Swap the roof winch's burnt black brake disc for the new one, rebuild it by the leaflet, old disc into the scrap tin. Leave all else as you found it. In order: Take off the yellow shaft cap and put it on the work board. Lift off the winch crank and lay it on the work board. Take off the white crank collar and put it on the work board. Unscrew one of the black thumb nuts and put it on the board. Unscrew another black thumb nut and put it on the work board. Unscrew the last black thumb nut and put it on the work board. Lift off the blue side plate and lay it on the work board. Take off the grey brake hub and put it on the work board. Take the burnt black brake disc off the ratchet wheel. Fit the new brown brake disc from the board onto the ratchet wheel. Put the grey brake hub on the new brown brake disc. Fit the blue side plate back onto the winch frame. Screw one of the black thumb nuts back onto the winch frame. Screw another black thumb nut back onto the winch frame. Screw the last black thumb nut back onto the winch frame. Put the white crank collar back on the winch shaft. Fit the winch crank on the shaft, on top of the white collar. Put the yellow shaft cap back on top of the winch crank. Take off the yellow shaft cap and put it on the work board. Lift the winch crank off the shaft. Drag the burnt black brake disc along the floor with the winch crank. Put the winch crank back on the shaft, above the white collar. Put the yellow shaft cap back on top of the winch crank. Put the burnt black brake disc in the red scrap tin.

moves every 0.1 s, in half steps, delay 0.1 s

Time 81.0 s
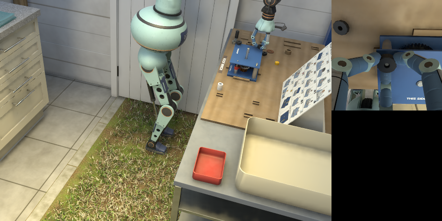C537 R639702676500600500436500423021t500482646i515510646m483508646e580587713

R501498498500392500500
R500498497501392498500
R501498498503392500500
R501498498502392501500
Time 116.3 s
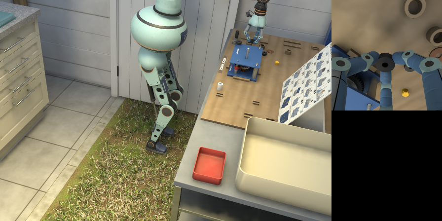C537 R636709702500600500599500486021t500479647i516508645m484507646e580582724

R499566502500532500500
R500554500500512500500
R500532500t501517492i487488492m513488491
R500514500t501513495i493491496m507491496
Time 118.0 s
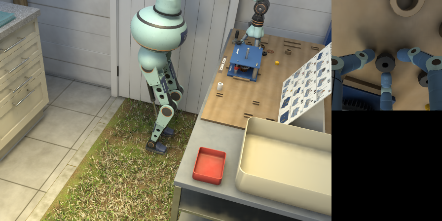C537 R636723702500600500593500464040t500471647i524513646m476514646e588591721

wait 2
R500476500500502500500
R500454500500508500500
R497444500498536499500
R497442498498566499500
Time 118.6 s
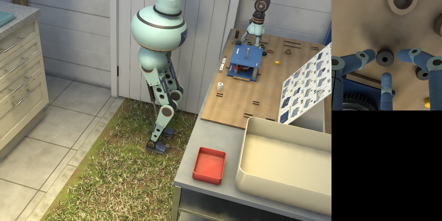C537 R636718702500600500592500461040t500472646i524514646m475514646e585587722

R495444496500588500500
R494452495502598501500
R489458491499602502500
R481460485499602502500
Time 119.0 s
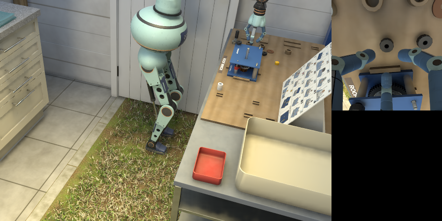C537 R635706701501600500554500416040t500472646i524514646m475514646e579581725

R475464480500602500500
R472468478500602500500
R470470477500602500500
R468472475499602502500
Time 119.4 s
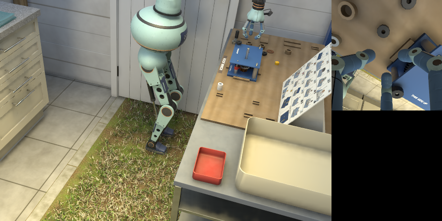C537 R630698697500600500480500402040t500472646i524514646m475514646e573576725

R465480473499600502500
R462486471499602502500
R460490469500602500500
R462490471500600500500
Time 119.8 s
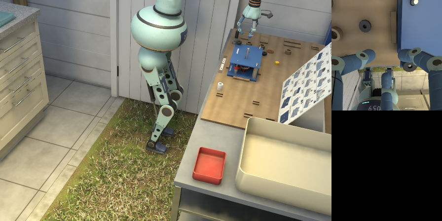C537 R622693691500600500418500443040t500472646i524514646m475514646e567572724

R464492472499598502500
R467492474499590502500
R475492480499570502500
R481496485499546502500
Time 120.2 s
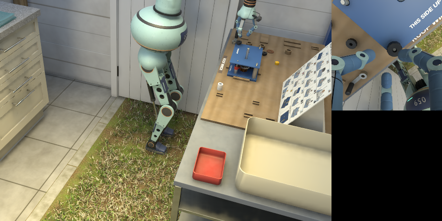C537 R615691685500600500401500511040t500472646i524514646m475514646e562570722

R491498493500524500500
R498500499500508500500
R500500500
hold
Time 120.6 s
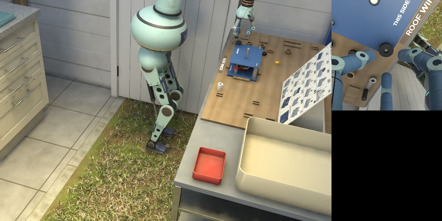C537 R612691683500600500406500534040t500472646i524514646m475514646e561570722

R500502500
R500516500
R502532501
R502542501
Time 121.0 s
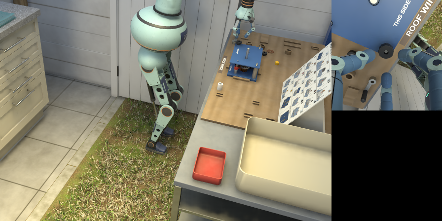C537 R612693683500600500406500533040t500472646i524514646m475514646e561570722

R502544501
R500536500
R500524500
R500510500
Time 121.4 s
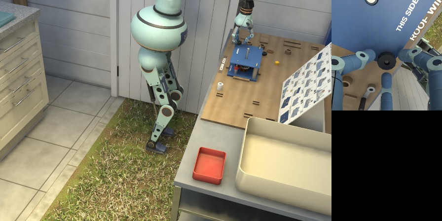C537 R612701683500600500406500533040t500472646i524514646m475514646e566574719

hold
R500500500
hold
Rt500504500i497498500m504498500
hold
R500500500500498500500t500504500i497498500
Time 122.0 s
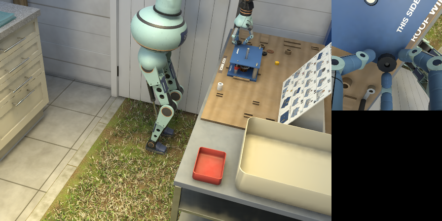C537 R612702683500600500406500533040t500472646i524514646m475514646e566574718

R500500500500496500500t500504500i497498500m504498500
R500500500500494500500t500504500i497498500m504498500
R500500500500486500500t500504500i497498500
R500500500500472500500t500504500i497498500m504498500
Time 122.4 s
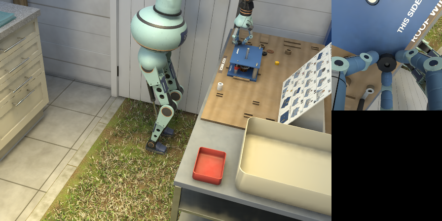C537 R612702683500600500405500531029t500478646i520511646m481511646e566574718

R500500500500440500500t500499500i497498500m500501500
R498500499500410500500i496498500m500501500
R498500499501396498500t500505498i495497498m507498497
R500500500501392498500t500515494i485491491m518490491
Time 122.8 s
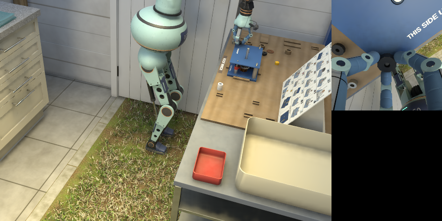C537 R612702683500600500401500488026t500479647i517511647m481511647e566574718

R502500501500394500500t500523489i477484483m526485483
R502500501500392500500t500524487i475483481m527484481
R500498500500392500500m526484482
R500498500500394500500t500522488i476482482m525483482
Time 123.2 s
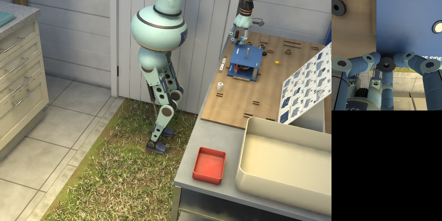C537 R612702683500600500440500420021t500482646i514511645m485510645e566574718

R500498500502394501500
R500498500502392501500
R500498500501392498500
R500498500501394498500
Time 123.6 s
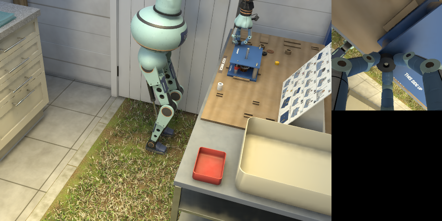C537 R612702683500600500516500401021t500481646i514511645m485510645e567574718

R498498499500394500500
R498498499500394500500
R498498499500392500500
R498498499500394500500
